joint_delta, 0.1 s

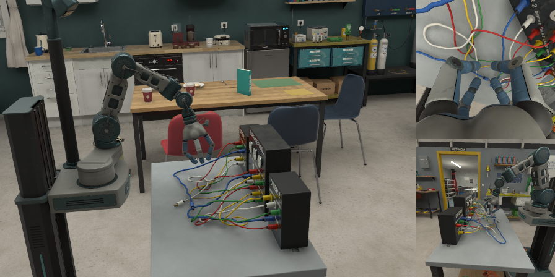R joints -78 70 13 118 19 36 85, 482 119 160, 22 -24 -95, -3 -97 24, 37, tips 0 -28 158, 28 0 158, 0 28 157, -28 0 157. Torso joints 589. Base. Camera 348 -1524 862, 9 93 -35, 99 -11 -3

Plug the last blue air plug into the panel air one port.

R499509522513560514635499t500500500i500500500m500500500r500500500 B500500500
